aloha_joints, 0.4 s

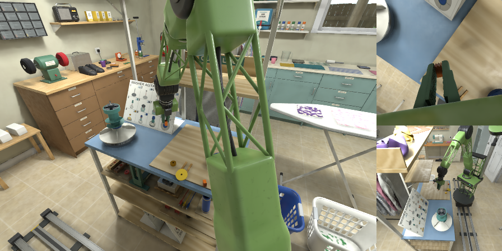R joints -4 23 113 1 26 -3, 797 58 187, 30 3 -95, 12 -99 1, 13. Torso joints 566. Base. Head -17 33. Camera 25 168 667, 80 -25 -55, -29 -96 0
[-0.076, 0.409, 1.976, 0.015, 0.449, -0.053, 0.12, 0.566, 0.000, 0.000, 0.000, -0.298, 0.578]

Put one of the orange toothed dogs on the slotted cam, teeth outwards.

[-0.159, 0.463, 1.779, -0.048, 0.586, 0.102, 0.00, 0.566, 0.000, 0.000, 0.000, -0.299, 0.578]
